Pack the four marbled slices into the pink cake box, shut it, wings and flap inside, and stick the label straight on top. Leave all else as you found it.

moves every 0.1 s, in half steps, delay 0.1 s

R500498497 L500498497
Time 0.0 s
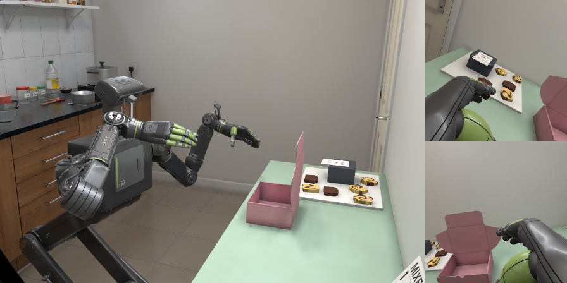C516 R477591578566556549574464443096t515488623i521606624m504606625r487607622l472604602e416610501 L538624687526545414404506474096t515512623i521394624m504394625r487393622l472396602e471674719

R500496497 L500494497
R498488499e500488500 L498486499e500488500
R498478499e500478500 L498476499e498478499
R500466497e500468500 L500466497e498468499
R500458497e500460500 L500458497e502460501
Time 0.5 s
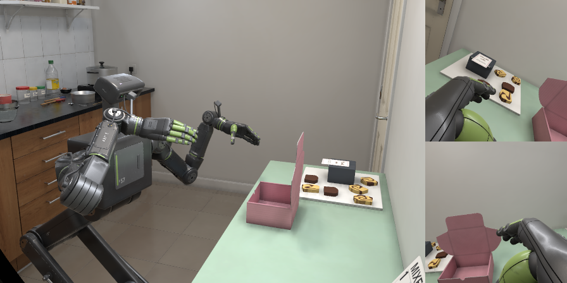C516 R477587578566556549574464443096t515488623i521606624m504606625r487607622l472604602e416608502 L538621687526545414404506474096t515512623i521394624m504394625r487393622l472396602e471671719

R500448497e502454501 L500448497e505452506
R500454497e502458501 L498452499e505456503
R498460499e500462500 L498458499e500460500
R498462499e500462500 L498460499e498462499
R498460496e500460500 L500458497e500460500
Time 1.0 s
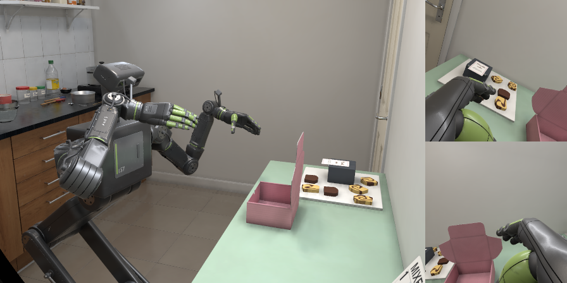C516 R477575578566557549574464443096t515488623i521606624m504606625r487607622l472604602e417596502 L538608687526545414404506474096t515512623i521394624m504394625r487393622l472396602e472660720

R498458496e500460500 L500458497e500460500
R498460499e500460500 L500458497e498460499
R498460499e500460500 L498458499e498460499
R498458499e500460500 L498458499e500460500
R500456497e500460500 L498456499e502460501
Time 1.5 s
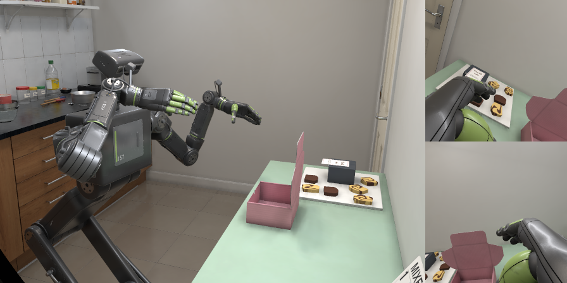C516 R477564578566557549574464443096t515488623i521606624m504606625r487607622l472604602e417585502 L538597687526545414404506474096t515512623i521394624m504394625r487393622l472396602e472648720

R500460497e500462500 L498460499e500462500
R497462498e498462499 L500460497e498462499
R497460498e498460499 L500458497e498460499
R498458499e500458500 L497456498e500458500
R498458499e500460500 L497456498e500460500
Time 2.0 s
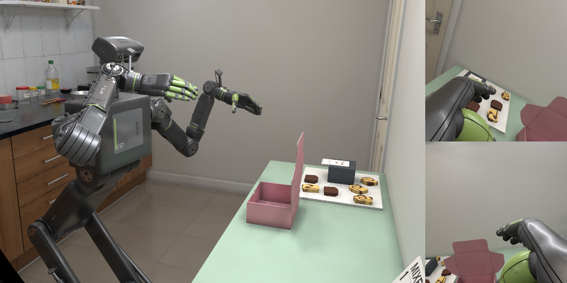C516 R477552578566557549574464443096t515488623i521606624m504606625r487607622l472604602e417571502 L538585687526545414404506474096t515512623i521394624m504394625r487393622l472396602e472635720

R497458498e500460500 L498458499e501462498
R497460498e498462499 L498460499e500462497
R498468499e498466499 L497468498e493468495
R498478499e497476498 L497476498e492476494
R497488498
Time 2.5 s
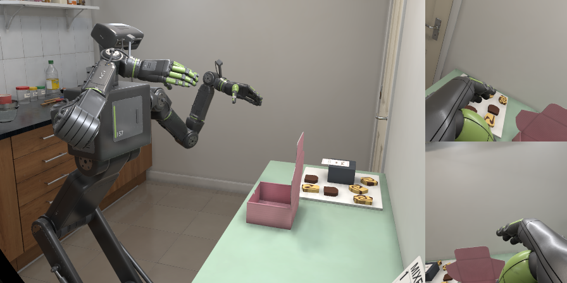C516 R477543578566556549574464443096t515488623i521606624m504606625r487607622l472604602e417563502 L538576687526545414404506474096t515512623i521394624m504394625r487393622l472396602e471627720

L498494499
hold
hold
hold
hold
B500503497
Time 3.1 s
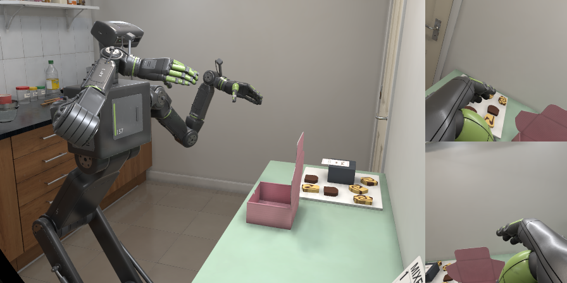C516 R477542578566556549574464443096t515488623i521606624m504606625r487607622l472604602e416561501 L538575687526545414404506474096t515512623i521394624m504394625r487393622l472396602e471625719

B500509490
B500516481
B500524473
B500532464
B500539457
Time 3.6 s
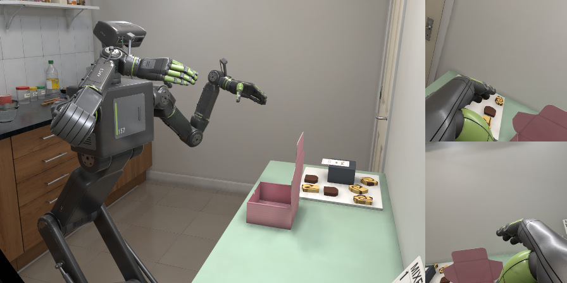C516 R477542579569556546570464439096t515488623i521606624m504606625r487607622l472604602e413561507 L544575685521545413402506479096t515512623i521394624m504394625r487393622l472396602e479625721

B501544450
B502549445
B502553440
B502556436
B502558434
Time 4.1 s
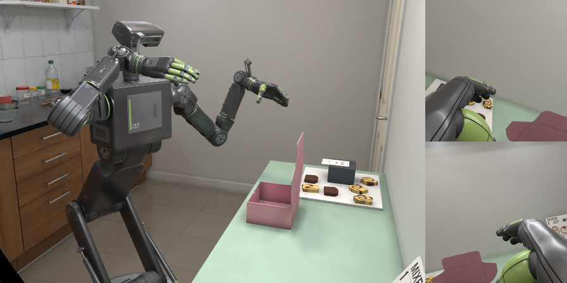C516 R480542587576556531557464426096t515488623i521606624m504606625r487607622l472604602e403561528 L566575678504545411400506499096t515512623i521394624m504394625r487393622l472396602e510625726

B502559433
B502559433
B502558434
B502556436
B502553439
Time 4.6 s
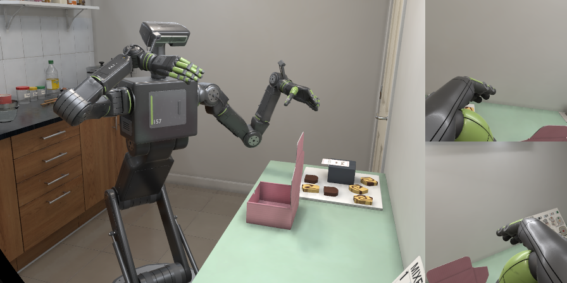C516 R487542596582556511536464414096t515488623i521606624m504606625r487607622l472604602e396561559 L593575662480545413403506524096t515512623i521394624m504394625r487393622l472396602e550625722

R496500495 B502550444
B501545450
B501539456
B501532463
B500525471
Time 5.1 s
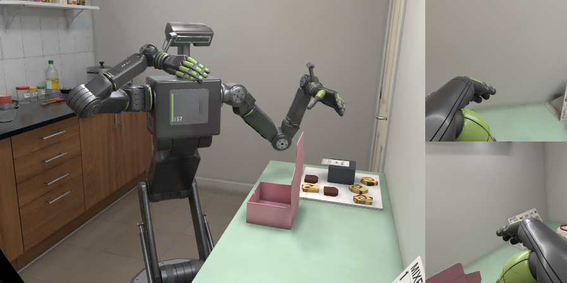C516 R494542601582557494518464409096t515488623i521606624m504606625r487607622l472604602e396562584 L611576643463545419410505544096t515512623i521394624m504394625r487393622l472396602e582625712

B500517480
B500510489
hold
hold
hold
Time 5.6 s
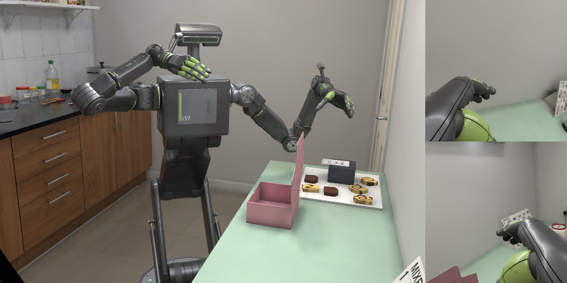C516 R495542602582556488512464408096t515488623i521606624m504606625r487607622l472604602e397562592 L616575636457545421414506550096t515512623i521394624m504394625r487393622l472396602e591625707

hold
hold
hold
hold
hold
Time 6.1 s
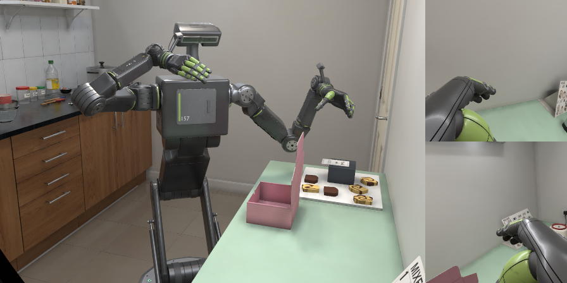C516 R496542602582557488512464408096t515488623i521606624m504606625r487607622l472604602e398561591 L616575636458545421413506550096t515512623i521394624m504394625r487393622l472396602e591625707

hold
Li499500500m500504500
Li498500500m500524497r500516501l500505502
Li496500500m501550480r500543492l502529507
Li495500500m502553456r502561465l506557491
